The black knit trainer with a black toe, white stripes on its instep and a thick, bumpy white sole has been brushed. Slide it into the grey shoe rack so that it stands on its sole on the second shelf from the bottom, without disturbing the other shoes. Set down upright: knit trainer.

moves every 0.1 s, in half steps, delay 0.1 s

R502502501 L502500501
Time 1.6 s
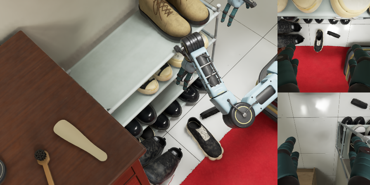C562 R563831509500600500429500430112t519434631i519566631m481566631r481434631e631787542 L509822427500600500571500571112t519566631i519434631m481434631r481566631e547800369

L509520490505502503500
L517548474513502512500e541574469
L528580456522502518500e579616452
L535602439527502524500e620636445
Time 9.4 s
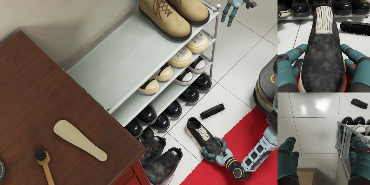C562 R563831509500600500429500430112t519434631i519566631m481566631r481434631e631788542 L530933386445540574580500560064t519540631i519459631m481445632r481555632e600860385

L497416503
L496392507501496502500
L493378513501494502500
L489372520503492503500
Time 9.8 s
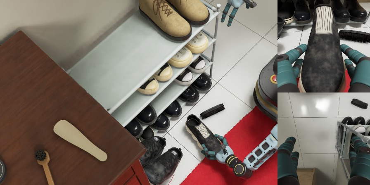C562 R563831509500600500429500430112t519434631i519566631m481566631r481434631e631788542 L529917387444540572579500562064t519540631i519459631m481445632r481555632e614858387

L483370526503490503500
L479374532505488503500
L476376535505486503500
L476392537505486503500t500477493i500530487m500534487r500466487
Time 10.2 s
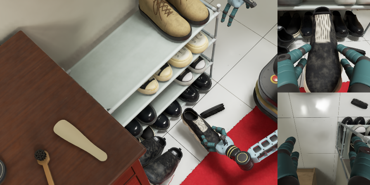C562 R563831509500600500429500430112t519434631i519566631m481566631r481434631e630788542 L527898391440540569575500566019t519520628i519485627m481472633r481527633e625856389

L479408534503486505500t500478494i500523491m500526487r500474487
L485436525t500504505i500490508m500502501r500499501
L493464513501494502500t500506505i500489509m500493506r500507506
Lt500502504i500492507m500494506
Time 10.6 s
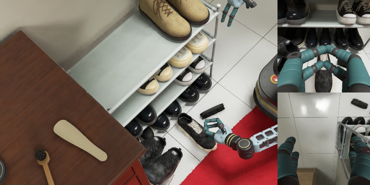C562 R563831509500600500429500430112t519434631i519566631m481566631r481434631e630788542 L523883396434538565570500571001t519511629i519494626m481491627r481508627e629855392

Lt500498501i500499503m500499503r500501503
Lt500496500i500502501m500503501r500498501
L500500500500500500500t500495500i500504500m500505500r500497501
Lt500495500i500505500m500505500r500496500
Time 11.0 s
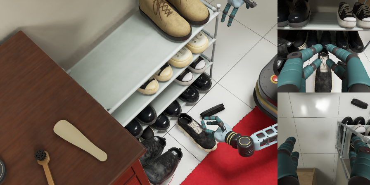C562 R563831509500600500429500430112t519434631i519566631m481566631r481434631e631788542 L523882396434538564570500572004t519511631i519490631m481489631r481511631e629855392

L500502500t500499500i500499500m500499500r500501500
L505518497t500517500i500483500m500484500r500515500
L510542492t500528500i500471500m500472500r500527500
L513564489t500535500i500463500m500464500r500535500
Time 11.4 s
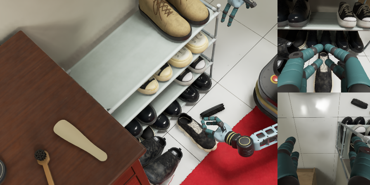C562 R563831509500600500429500430112t519434631i519566631m481566631r481434631e631788542 L523884396434538564570500572017t519517632i519484631m481483631r481517631e629855392

L516576486t500537499i500461499m500461499r500538499
L516582486498498499500t500530500i500469500m500469500r500531500
L517584484i500479499m500479499r500521499
L517584484t500509499i500488499m500489499r500512499
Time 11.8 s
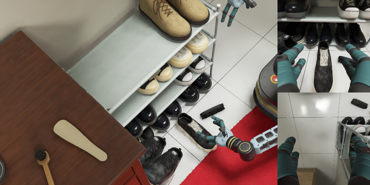C562 R563831509500600500429500430112t519434631i519566631m481566631r481434631e631788542 L526898393433538564569500572107t519563632i519439632m481439632r481561632e627856394

L517584484m500495499
L516576486
L515566490
L510546492
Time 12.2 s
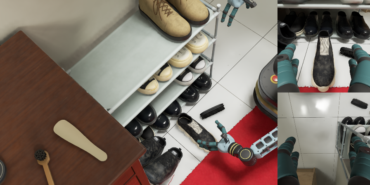C562 R563831509500600500429500430112t519434631i519566631m481566631r481434631e631788542 L528909391433538564569500572112t519566631i519434631m481435631r481566631e623858394

L505526495
hold
hold
hold
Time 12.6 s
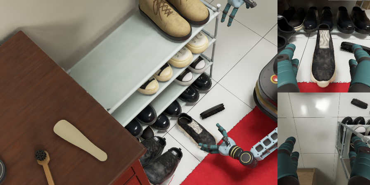C562 R563831509500600500429500430112t519434631i519566631m481566631r481434631e631788542 L529914390433539564569500572112t519566631i519434631m481434631r481566631e622859394

L494522507
L488542513
L480564520
L477574523
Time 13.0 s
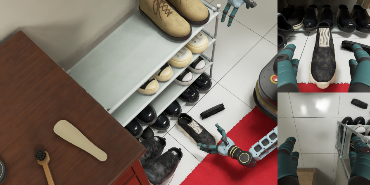C562 R563831509500600500429500430112t519434631i519566631m481566631r481434631e631788542 L528919392433538564569500572112t519566631i519434631m481434631r481566631e618860395

L475576522
L478570521
L483556518
L486542513
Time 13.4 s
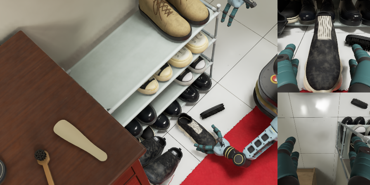C562 R563831509500600500429500430112t519434631i519566631m481566631r481434631e631788542 L524931396433538564569500572112t519566631i519434631m481434631r481566631e609863396

L492526508
hold
hold
hold
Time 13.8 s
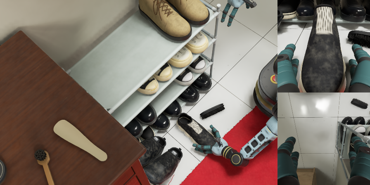C562 R563831509500600500429500430112t519434631i519566631m481566631r481434631e631788542 L523934397433539564569500572112t519566631i519434631m481434631r481566631e606863396

hold
Lt500495500i500505500m500505500r500495500
hold
Lt500495500i500505500m500505500r500495500
Lt500495500i500504500m500504500r500496500
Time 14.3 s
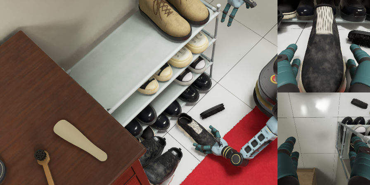C562 R563831509500600500429500430112t519434631i519566631m481566631r481434631e631788542 L523934397433539564569500572105t519560631i519439631m481440631r481561631e606863396

Lt500495500i500504500m500504500r500495500
Lt500495500i500504500m500504500r500496500
Lt500495500i500504500m500504500r500496500
L500502500t500495500i500504500m500499500r500496500
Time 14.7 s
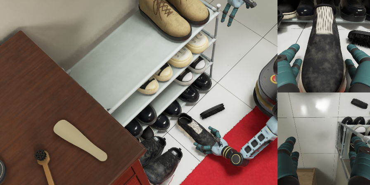C562 R563831509500600500429500430112t519434631i519566631m481566631r481434631e631788542 L523934397433539564569500572094t519554631i519444631m481443631r481557631e606863396

Lt500495500i500504500r500501500
Lt500495500i500504500r500501500
Lt500495500i500504500
Lt500495500i500504500
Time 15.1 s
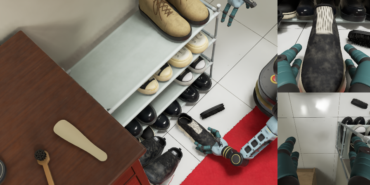C562 R563831509500600500429500430112t519434631i519566631m481566631r481434631e631788542 L523934397433539564569500572084t519548631i519448631m481441631r481557631e606863396

Lt500495500i500504500
Lt500495500i500504500
Lt500495500i500504500
Lt500495500i500504500
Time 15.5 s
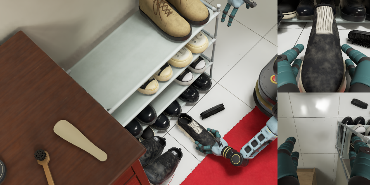C562 R563831509500600500429500430112t519434631i519566631m481566631r481434631e631788542 L523934397433539564569500572073t519542631i519453631m481441631r481557631e606863396

Lt500501500i500504500
Lt500501500i500504500
Li500504500
Li500504500
Lt500499500i500501500m500501500r500499500
Lt500490499i500514499m500515502r500485502
Lt500481498i500528496m500530502r500470501
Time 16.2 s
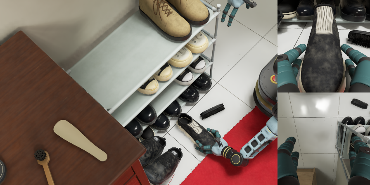C562 R563831509500600500429500430112t519434631i519566631m481566631r481434631e631788542 L523934397433539564569500572068t519541631i519458631m481442631r481556631e606863396

Lt500475496i500537492m500540500r500460499
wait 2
L500502500500498500500r500462498
hold
L500492500
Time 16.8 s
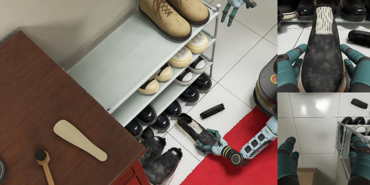C562 R563831509500600500429500430112t519434631i519566631m481566631r481434631e631788542 L523934397433539563569500572064t519539631i519459631m481444632r481554632e607863396

L501474498
L501448498
L503420497
L503398497
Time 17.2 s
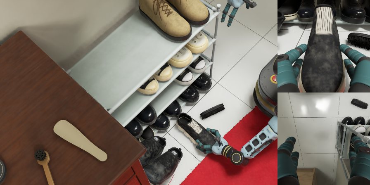C562 R563831509500600500429500430112t519434631i519566631m481566631r481434631e631788542 L523929396433540563568500573064t519539631i519459631m481445632r481553632e612862396

L503382495501502502500
L502374494
L499372496503504503500
L499372496
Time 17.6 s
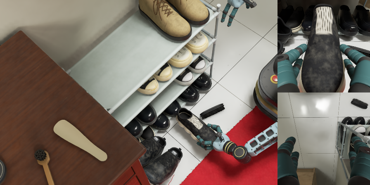C562 R563831509500600500429500430112t519434631i519566631m481566631r481434631e631788542 L523910395433540563569500573064t519539631i519459631m481445632r481553632e623859395

L497374495505504503500
L497386495
L497402497503504503500
L498430499
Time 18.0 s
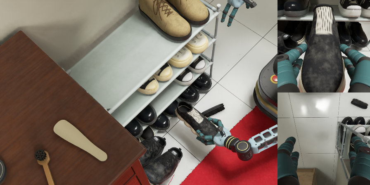C562 R563831509500600500429500430112t519434631i519566631m481566631r481434631e631788542 L523887395434539565570500571064t519539631i519459631m481445632r481553632e627855391

L498460499
hold
hold
L500500500501500502500
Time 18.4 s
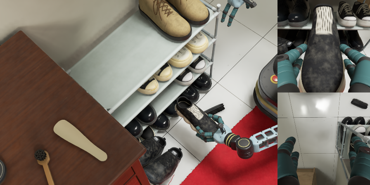C562 R563831509500600500429500430112t519434631i519566631m481566631r481434631e631788542 L523882395435539565571500571064t519539631i519459631m481445632r481553632e628854390

hold
hold
L483500518
L463500538
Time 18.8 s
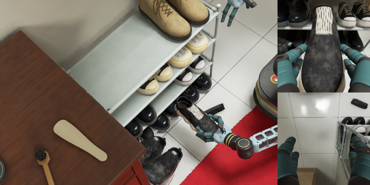C562 R563831509500600500429500430112t519434631i519566631m481566631r481434631e631788542 L522882395435538565571500571064t519539631i519459631m481445632r481553632e627855390

L439500560
L424500575
L414502585
L408502591
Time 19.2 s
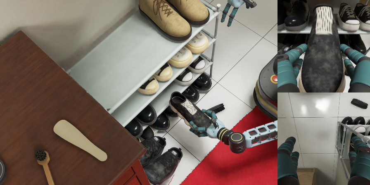C562 R563831509500600500429500430112t519434631i519566631m481566631r481434631e631788542 L510883406435538566571500570064t519539631i519459631m481445632r481553632e620858391

L405504595
L404504599
L404504599
L404504597
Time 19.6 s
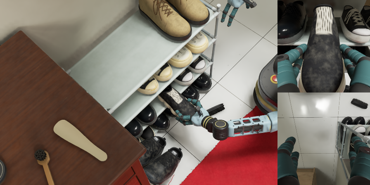C562 R563831509500600500429500430112t519434631i519566631m481566631r481434631e631788542 L496884420435538566571500570064t519539631i519459631m481445632r481553632e606863394

L407504595
L410504590
L421504580
L433506567
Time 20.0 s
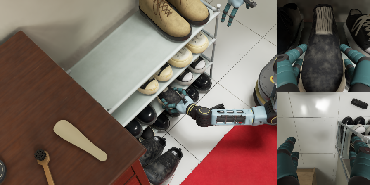C562 R563831509500600500429500430112t519434631i519566631m481566631r481434631e631788542 L481885436435538566571499570064t519539631i519459631m481445632r481553632e591864400

L449508551
L465510538
L480508522
hold
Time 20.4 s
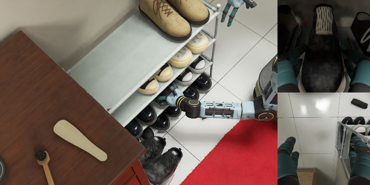C562 R563831509500600500429500430112t519434631i519566631m481566631r481434631e631788542 L472886445435538566571500571064t519539631i519459631m481444632r481553632e584864404

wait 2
Lt500483497i500528495m500528501r500472500
Lt500494500i500510500m500509502r500491502
Lt500501500i500499500m500499500r500501500
Lt500503500i500497500m500497500r500503500
Lt500504500i500495500m500495500r500504500
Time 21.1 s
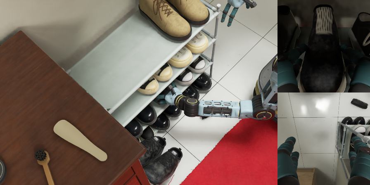C562 R563831509500600500429500430112t519434631i519566631m481566631r481434631e631788542 L471886445435538566571500571067t519541631i519457631m481443632r481556631e584864404

Lt500523499i500479499m500492500r500510500
Lt500526499i500476499m500493500
Lt499518500i500482499
Lm500499500
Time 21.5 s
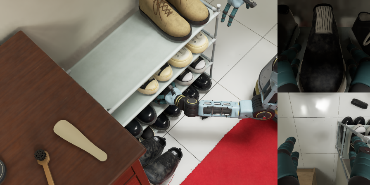C562 R563831509500600500429500430112t519434631i519566631m481566631r481434631e631788542 L471887445435538566571500571111t519565631i519437631m481434631r481565631e584864404

Lt500500501i500499500
L502500499t500499500
L511500490
L522500479e524504496
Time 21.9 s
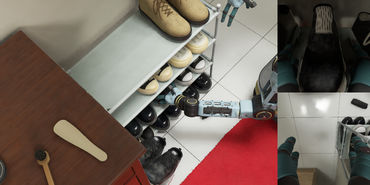C562 R563831509500600500429500430112t519434631i519566631m481566631r481434631e631788542 L472887445435538566571500571112t519566631i519434631m481434632r481566631e584864404

L539498461
L554498446
L570496432
L581496420
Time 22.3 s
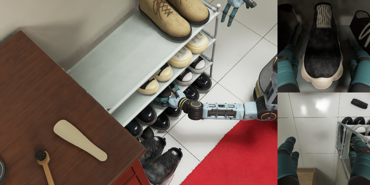C562 R563831509500600500429500430112t519434631i519566631m481566631r481434631e631788542 L478886439434538565571500571112t519566631i519434631m481434632r481566631e592865401

L587492413
L587488411
L587484413
L582482418
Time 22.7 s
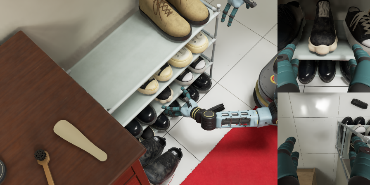C562 R563831509500600500429500430112t519434631i519566631m481566631r481434631e631788542 L492885424434538565570500571112t519566631i519434631m481434632r481566631e606863395

L570482430
L557486443
L536492464
hold
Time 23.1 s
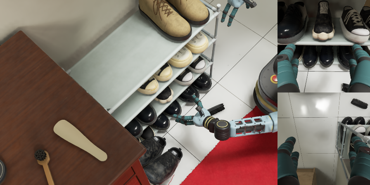C562 R563831509500600500429500430112t519434631i519566631m481566631r481434631e631788542 L504882413434538565571500571112t519566631i519434631m481434632r481566631e615860391

hold
L502500499
hold
hold
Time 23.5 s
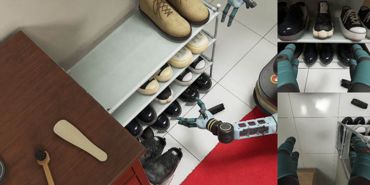C562 R563831509500600500429500430112t519434631i519566631m481566631r481434631e631788542 L505882412435538566571500571112t519566631i519434631m481434632r481566631e616860391

hold
hold
hold
hold
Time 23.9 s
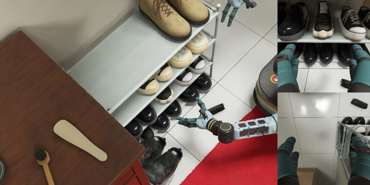C562 R563831509500600500429500430112t519434631i519566631m481566631r481434631e631788542 L505882412435538566571500571112t519566631i519434631m481434632r481566631e616860391

hold
hold
hold
hold
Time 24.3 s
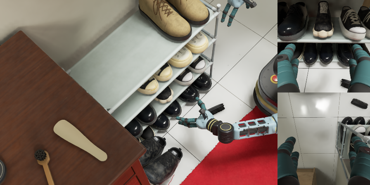C562 R563831509500600500429500430112t519434631i519566631m481566631r481434631e631788542 L505882412435538566571500571112t519566631i519434631m481434632r481566631e616860391

done
